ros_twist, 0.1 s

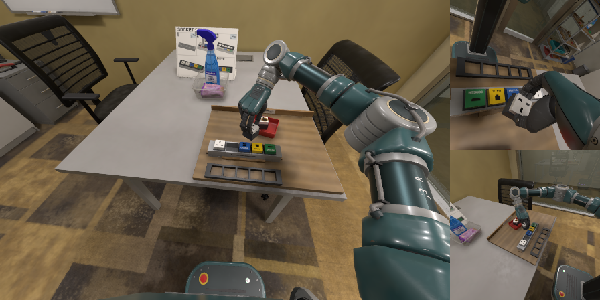R 554 -83 132, 0 1 -100, -76 65 1, 35, tips 15 20 124, 23 70 126, 6 70 125, -10 43 56, -22 42 51. Camera 132 0 492, 65 2 -76, 4 -100 0

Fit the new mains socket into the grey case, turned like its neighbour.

twist: {linear: {x: -0.089, y: 0.166, z: 0.001}, angular: {x: 0.02, y: -0.01, z: 1.41}}
gripper: {position: 0.020}
thumb: {thumb_x: 0.000, thumb_y: 0.000, thumb_z: 0.000}
index: {index_x: 0.000, index_y: 0.000, index_z: 0.000}
middle: {middle_x: 0.000, middle_y: 0.000, middle_z: 0.000}
ring: {ring_x: 0.000, ring_y: 0.000, ring_z: 0.000}
little: {little_x: 0.000, little_y: 0.000, little_z: 0.000}
